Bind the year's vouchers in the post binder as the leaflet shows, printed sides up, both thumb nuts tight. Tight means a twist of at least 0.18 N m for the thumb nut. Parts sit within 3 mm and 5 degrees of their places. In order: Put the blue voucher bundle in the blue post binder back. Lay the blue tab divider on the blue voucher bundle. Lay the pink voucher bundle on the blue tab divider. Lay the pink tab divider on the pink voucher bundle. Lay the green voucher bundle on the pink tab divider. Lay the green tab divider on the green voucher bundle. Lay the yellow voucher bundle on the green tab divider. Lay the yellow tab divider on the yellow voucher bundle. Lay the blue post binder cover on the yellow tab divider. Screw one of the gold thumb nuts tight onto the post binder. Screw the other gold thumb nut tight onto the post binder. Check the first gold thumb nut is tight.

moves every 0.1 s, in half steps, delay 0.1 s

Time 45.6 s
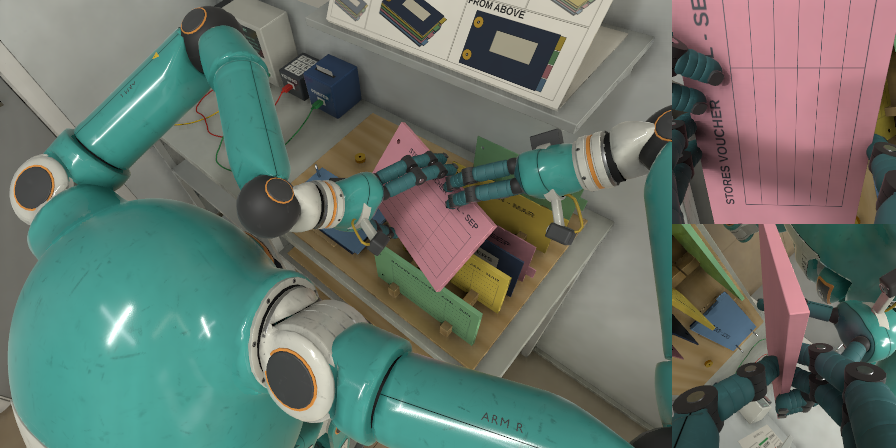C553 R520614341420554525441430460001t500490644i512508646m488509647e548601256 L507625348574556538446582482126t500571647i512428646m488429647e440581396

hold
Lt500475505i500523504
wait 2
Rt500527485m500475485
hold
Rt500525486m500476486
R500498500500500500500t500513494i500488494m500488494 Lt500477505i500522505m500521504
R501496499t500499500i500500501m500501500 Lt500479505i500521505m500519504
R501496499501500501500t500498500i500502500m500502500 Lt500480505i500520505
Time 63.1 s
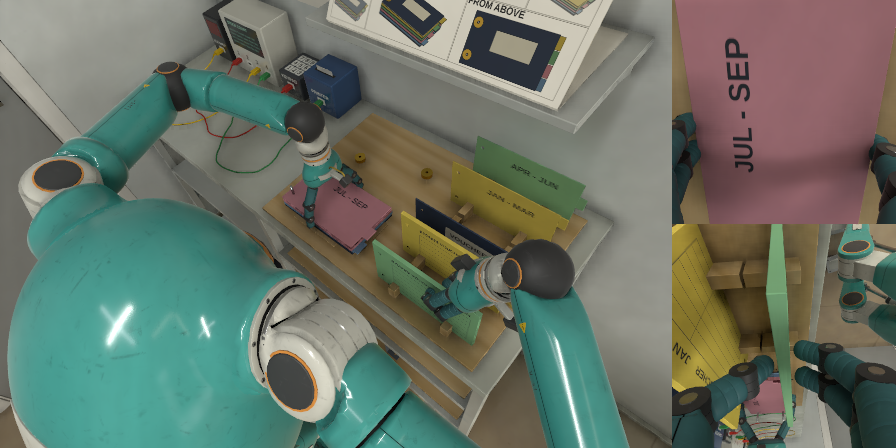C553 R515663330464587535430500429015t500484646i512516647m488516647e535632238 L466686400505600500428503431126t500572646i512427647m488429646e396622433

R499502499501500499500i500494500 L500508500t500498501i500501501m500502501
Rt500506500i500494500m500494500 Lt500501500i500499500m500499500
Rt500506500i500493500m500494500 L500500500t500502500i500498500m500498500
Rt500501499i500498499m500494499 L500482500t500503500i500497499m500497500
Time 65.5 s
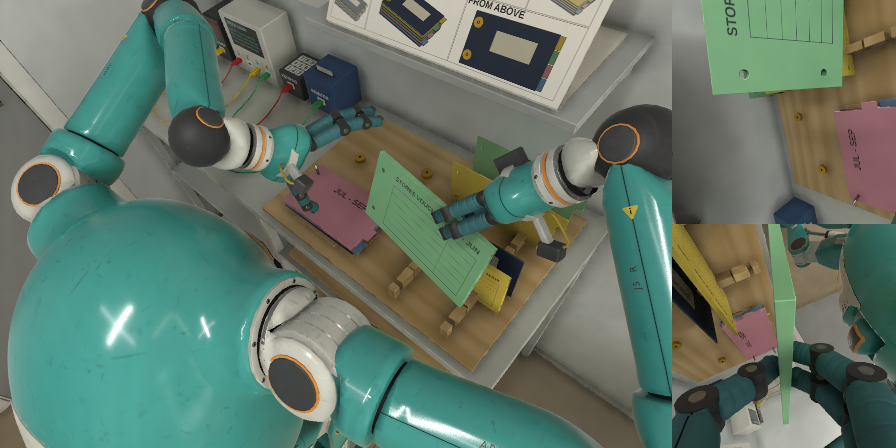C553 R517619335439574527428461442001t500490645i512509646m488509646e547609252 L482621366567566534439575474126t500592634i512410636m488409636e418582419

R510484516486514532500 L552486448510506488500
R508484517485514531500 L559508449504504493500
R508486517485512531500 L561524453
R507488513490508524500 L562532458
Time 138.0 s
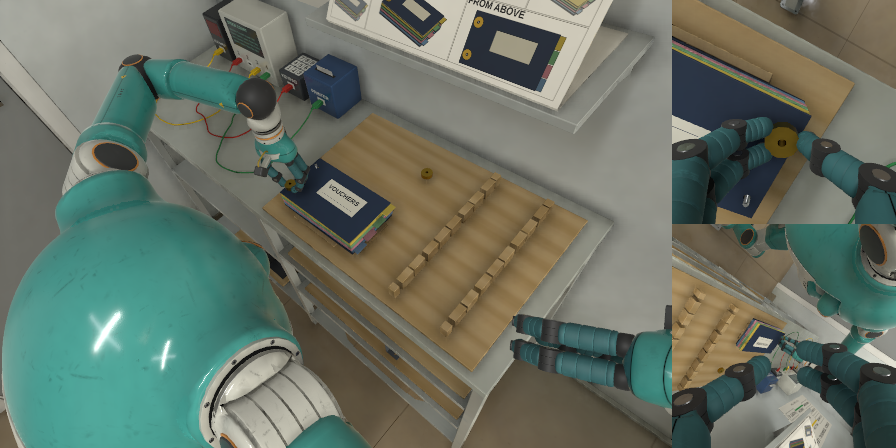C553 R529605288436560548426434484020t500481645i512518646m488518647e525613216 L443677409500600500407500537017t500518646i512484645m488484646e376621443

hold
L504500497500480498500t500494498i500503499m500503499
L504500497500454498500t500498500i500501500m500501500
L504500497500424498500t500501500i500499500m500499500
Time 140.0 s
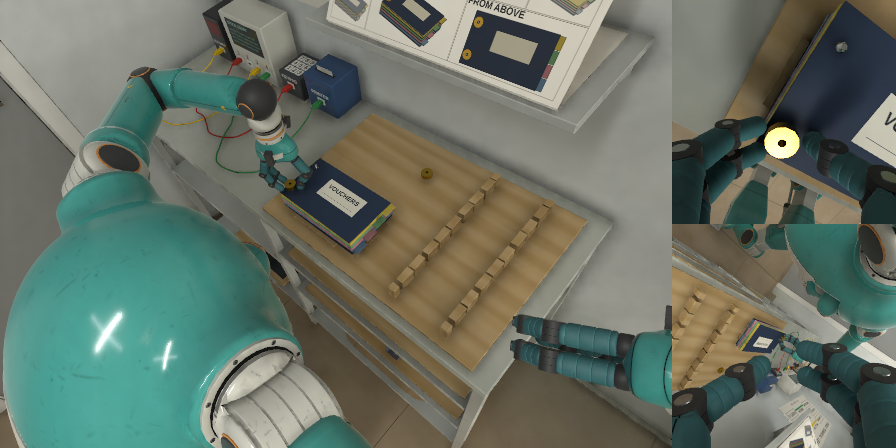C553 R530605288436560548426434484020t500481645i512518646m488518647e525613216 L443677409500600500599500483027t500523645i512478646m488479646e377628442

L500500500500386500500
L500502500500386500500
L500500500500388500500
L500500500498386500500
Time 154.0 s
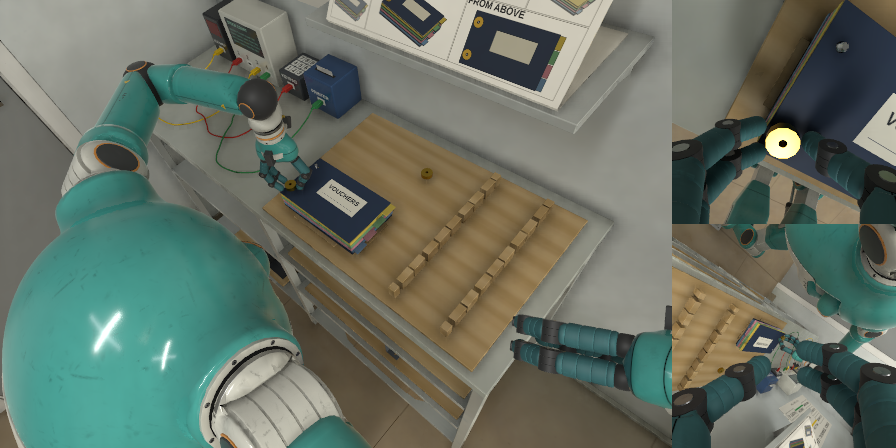C553 R530605288436560548426434484020t500481645i512518646m488518647e525613216 L443677409500600499598500482027t500522646i512478647m488479646e377625443

L500500500500388500500
L500500500500386500500
L500500500500386500500
L500500500500386500500e500504500
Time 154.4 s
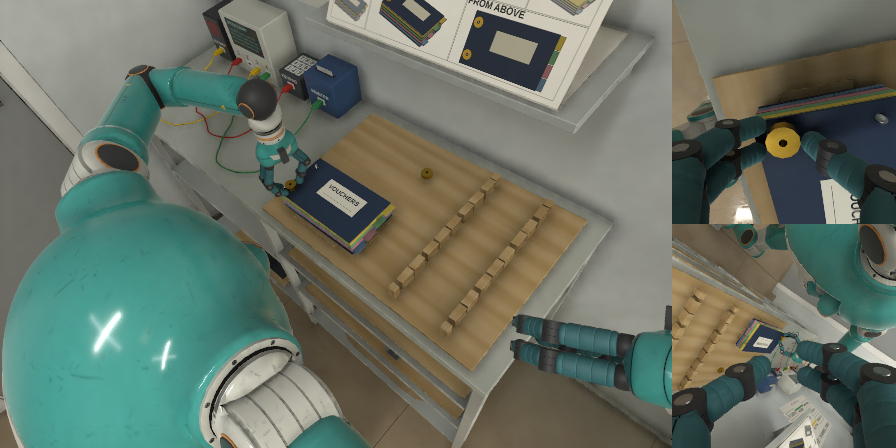C553 R529605288436560548426434484020t500481645i512518646m488518647e525613216 L443677409500600500579500561027t500522646i512478647m488478646e377627442

L500500500498386500500
L500500500498386500500
L500500500500386500500
L500500500500386500500
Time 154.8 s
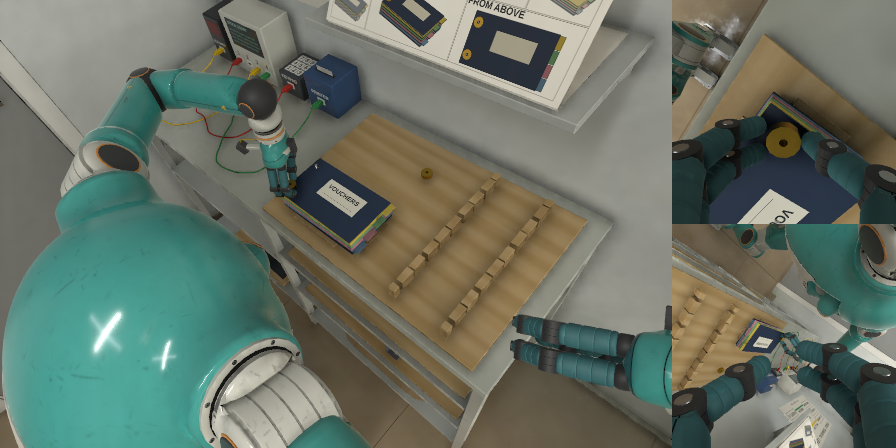C553 R529605288436560548426434484020t500481645i512518646m488518647e525613216 L443677409500600500507500600027t500522646i512478647m488478646e376629442

L500500500500388500500
L500500500500400500500
L500500500500418500500
L500500500498452500500
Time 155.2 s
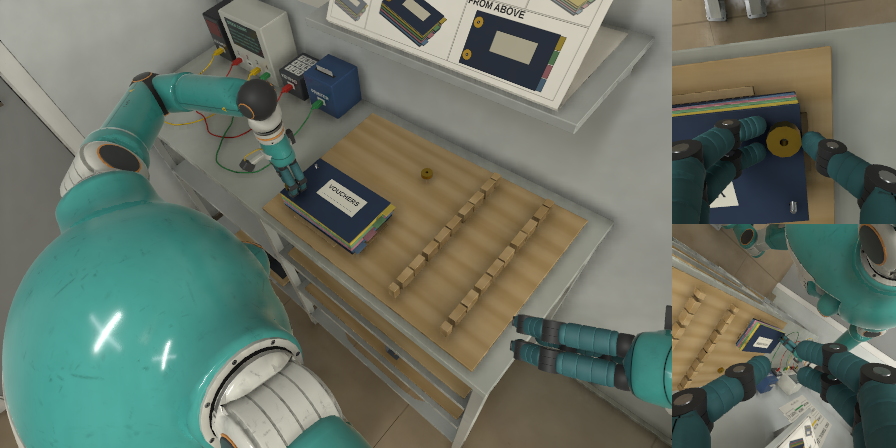C553 R529605288436560548426434484020t500481645i512518646m488518647e525613216 L443677409500600500435500576027t500522646i512478647m488478646e377631442

L500500500500482500500
hold
hold
L500502498498506500500t500495500i500504500m500503501
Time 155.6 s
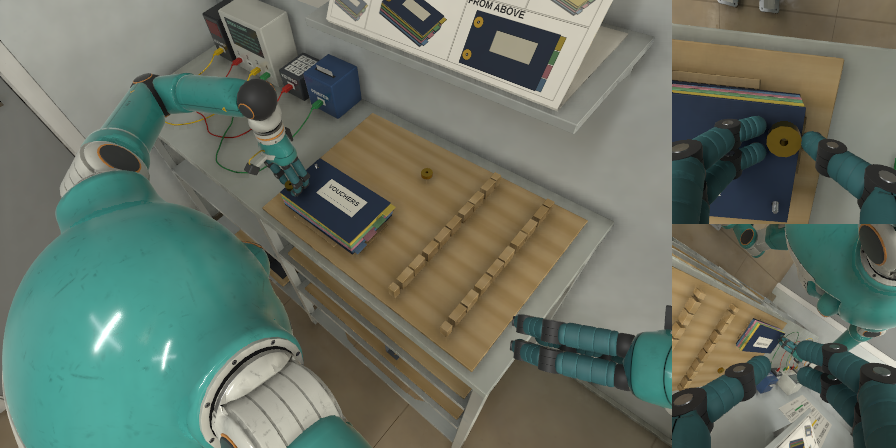C553 R529605288436560548426434484020t500481645i512518646m488518647e525613216 L443677409500600500425500566027t500522646i512478647m488478646e377632441

L500502498498512500500i500505500m500504501
L500500500500518500500t500498500i500505500m500504500
L500500500500530500500t500497499i500501500m500501500
L500500500500562500500t500494498i500502499m500502499
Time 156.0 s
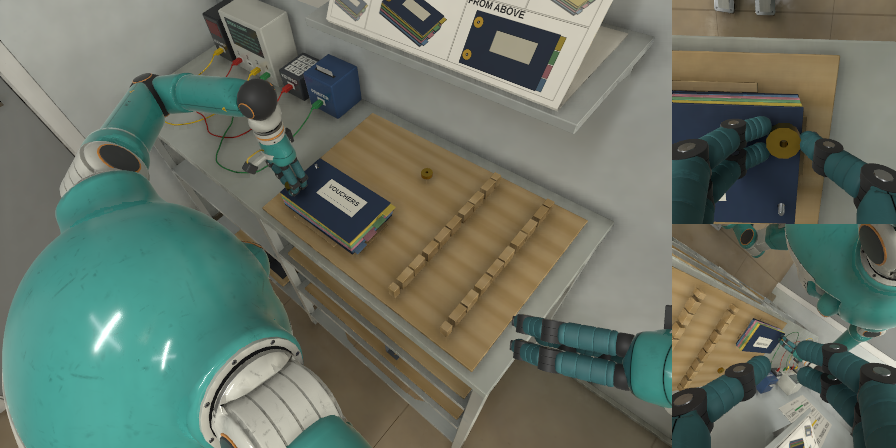C553 R529605288436560548426434484020t500481645i512518646m488518647e525613216 L443677409500600500432500573021t500520646i512483647m488482647e377632441

L500500500500594500500t500490496i500504498m500505498e499484504
L502500500500610498500t500490496i500505498
L502500500500614498500t500489496i500506498m500507498
L502498498502614500500
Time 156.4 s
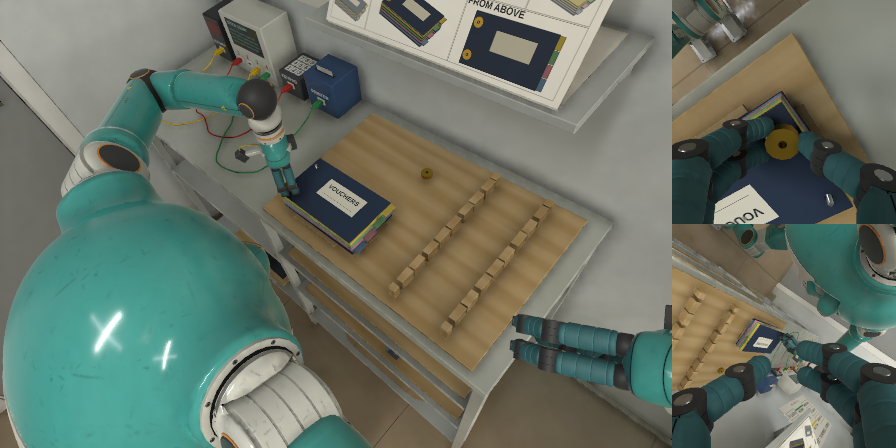C553 R529605288436560548426434484020t500481645i512518646m488518647e525613216 L443678410500600499495501600018t500518645i512484646m488483646e376629442

L502498498502616500500i500505499
L502500498500616500500
L500500498500616500500
L500500498500614500500
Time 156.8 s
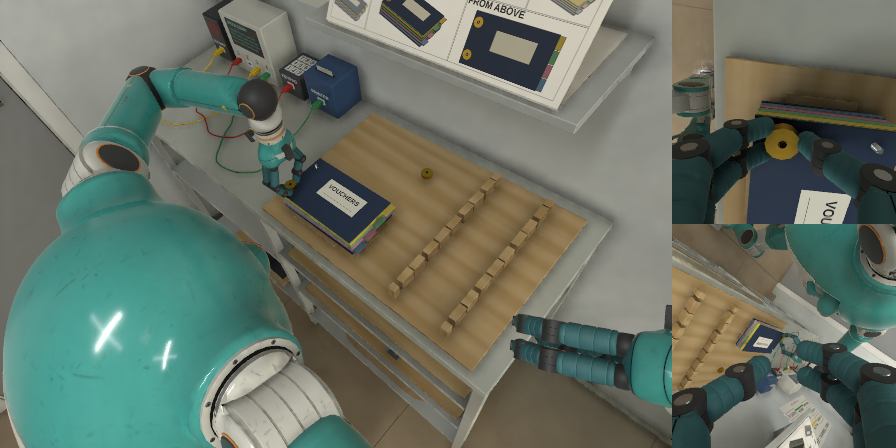C553 R529605288436560548426434484020t500481645i512518646m488518647e525613216 L443678410500600500572500570017t500518645i512485646m488483646e377628442

L500500498500614500500
L500500498500616500500
L498500498500616500500e498486502
L498500498500616500500
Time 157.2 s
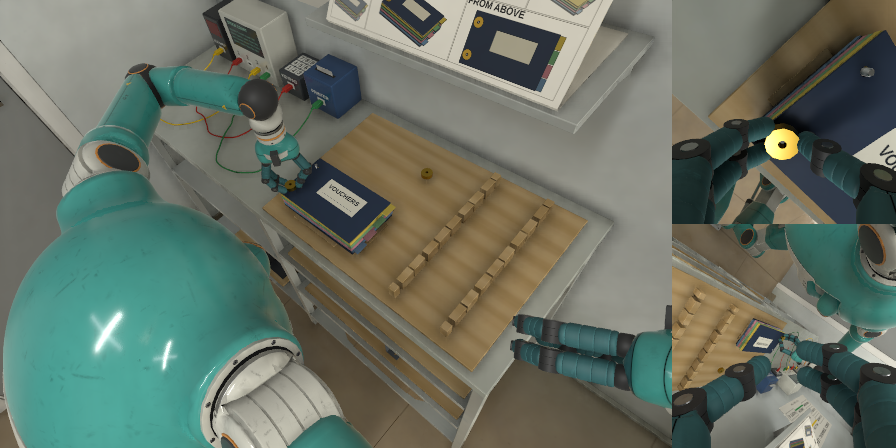C553 R530605288436560548426434484020t500481645i512518646m488518647e525613216 L443678409500600500600500492017t500518645i512485646m488483646e377626443

L498500498500614500500
L498500498500616498500
L498500500500614498500
L498500500502614500500
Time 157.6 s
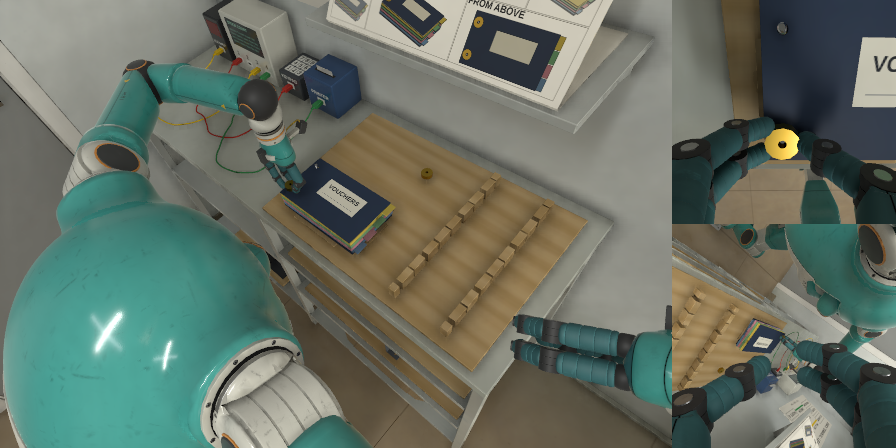C553 R530605288436560548426434484020t500481645i512518646m488518647e525613216 L443678409500600499560499420017t500518645i512485646m488483646e377624443

L498500500502614500500
L498500500500614500500
L498500502500616500500e498486500
L498500502500614500500
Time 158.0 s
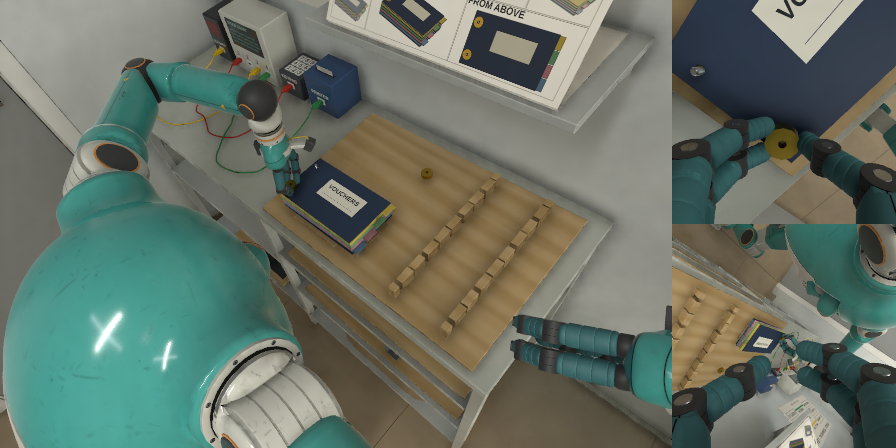C553 R530605288436560548426434484020t500481645i512518646m488518647e525613216 L443678409500600499479499402017t500518645i512485646m488483646e376623443

L500500502502614500500
L500500502502616500500
L500500502500616500500
L500500502500614500500
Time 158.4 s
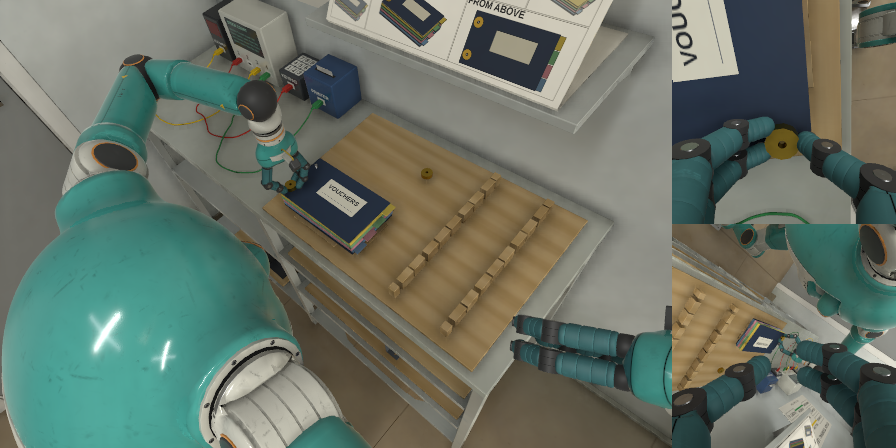C553 R529605288436560548426434484020t500481645i512518646m488518647e525613216 L443678409500600500413500451017t500518645i512485646m488483646e377622443

L502500502500612498500
L502500502500600498500
L502500502500584500500
L502500500500550500500
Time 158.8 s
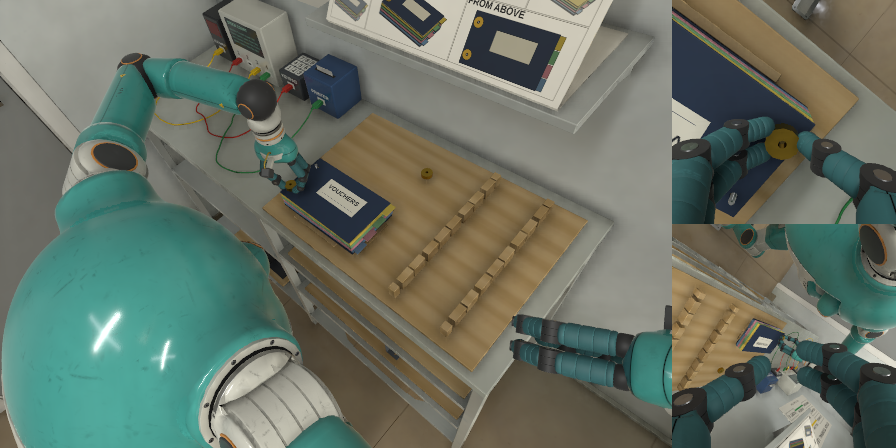C553 R529605288436560548426434484020t500481645i512518646m488518647e525613216 L443678409500600499403500526017t500518645i512485646m488483646e376621443

hold
L502500500
hold
L502500500500496500500t500493498i500504499m500504499
L504500499502480500500t500498499i500501499m500502499
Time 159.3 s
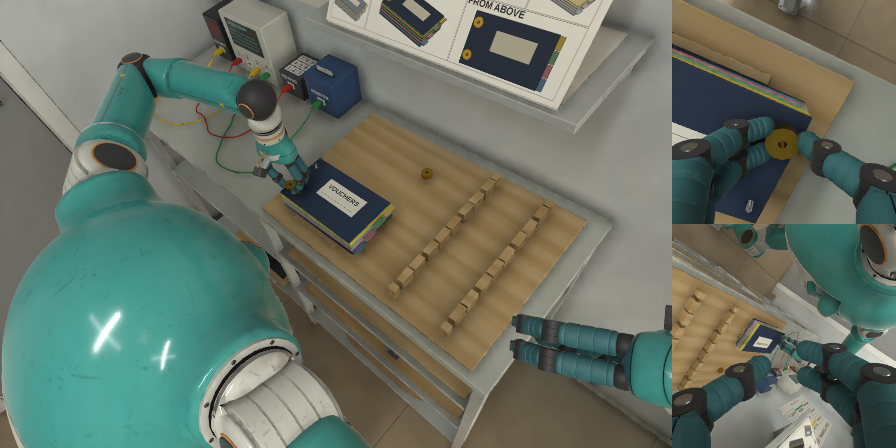C553 R529605288436560548426434484020t500481645i512518646m488518647e525613216 L443678409500600499408500540017t500518645i512485646m488483646e376620443

L504498501502456500500t500501500i500499500m500499500
L504498501500426500500t500502500i500497500m500498500e502498502
L502500500500400500500t500502499i500496500m500496500
L500500500500388500500
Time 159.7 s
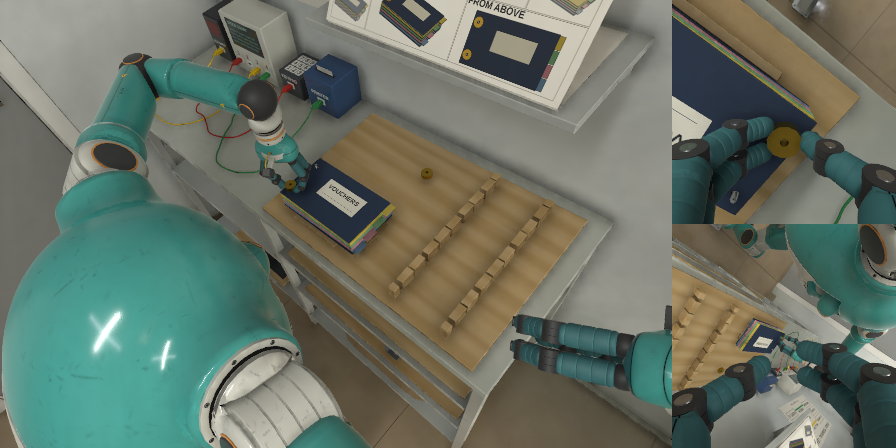C553 R529605288436560548426434484020t500481645i512518646m488518647e525613216 L443678409500600500400500510021t500521646i512484646m488483646e377621443

L500500498500386498500t500501499
L502500500500386498500
L500500500498386500500
L500500500498386500500i500499500
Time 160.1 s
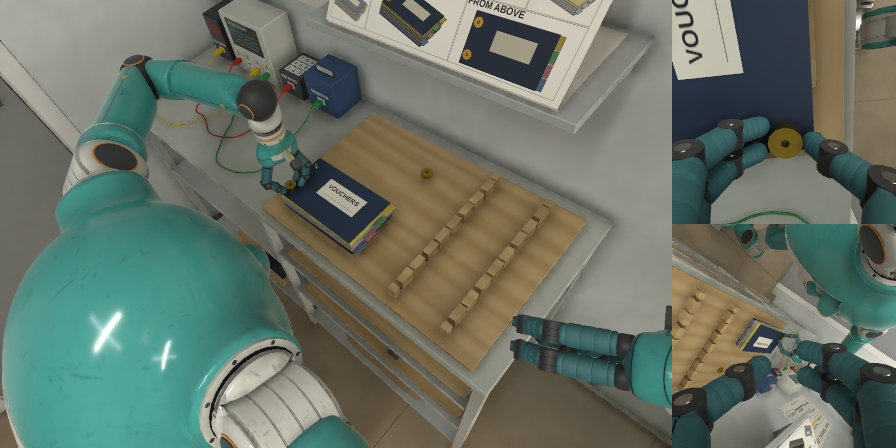C553 R529605288436560548426434484020t500481645i512518646m488518647e525613216 L444677409500600500426501433026t500523645i512481646m488479646e377622443

L500500500500388500500t500499500
L500500500500386500500i500498500m500499500e500502500
L500502500500386500500
L500500500500386500500t500500501i500499501
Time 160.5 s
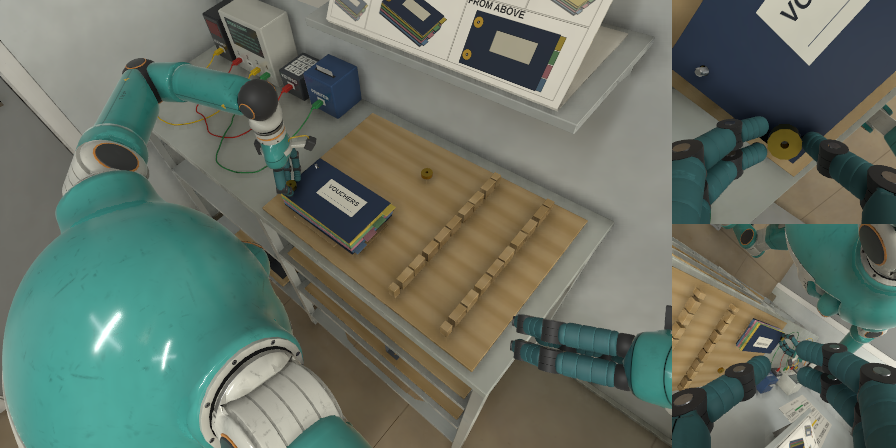C553 R530605288436560548426434484020t500481645i512518646m488518647e525613216 L444677409500600500501500400026t500523645i512480646m488479646e377623443

L500500500500386498500
L500500500500386498500
L500500498500386500500
L500500500498386500500
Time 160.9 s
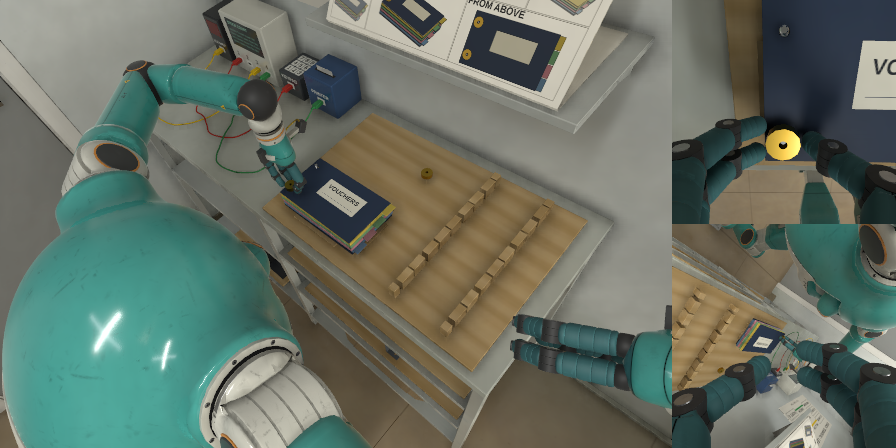C553 R529605288436560548426434484020t500481645i512518646m488518647e525613216 L444678409501600500576500435027t500523646i512479647m488478646e377625443

L500500500498386500500e500502500
L500500500500386500500
L500500500500386500500
L500500500500386498500
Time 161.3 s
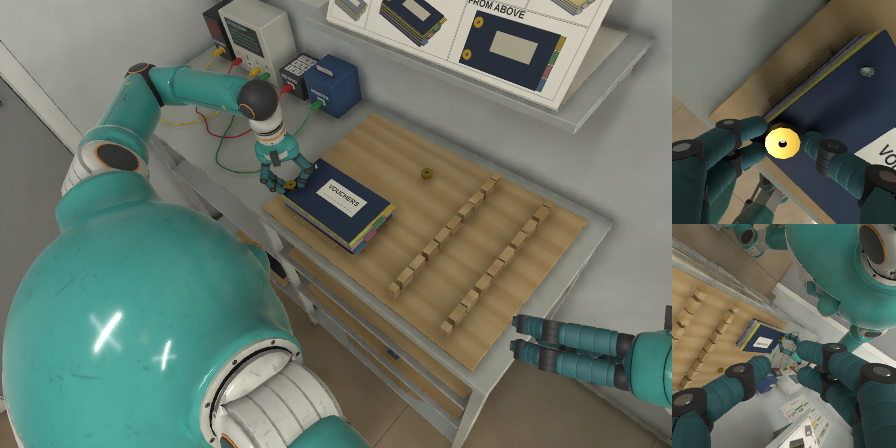C553 R529605288436560548426434484020t500481645i512518646m488518647e525613216 L443678409500600500599500514027t500523646i512479647m488478646e377626443

L500500500500386500500
L500500500500388500500
L500500500498386500500
L500500500498386500500
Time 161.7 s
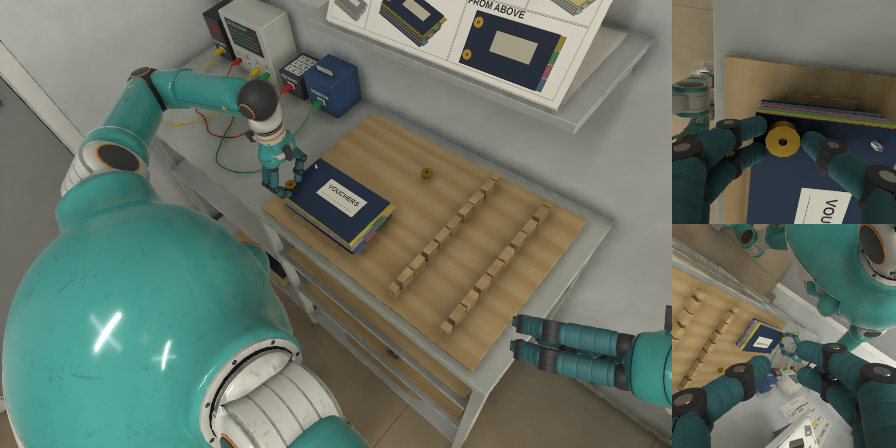C553 R529605288436560548426434484020t500481645i512518646m488518647e525613216 L443677409500600501556500583027t500523646i512479647m488478646e377629442

L500500500500386500500
L500502500500386500500
L500500500500388498500e500504498
L500500500500398498500i500499500
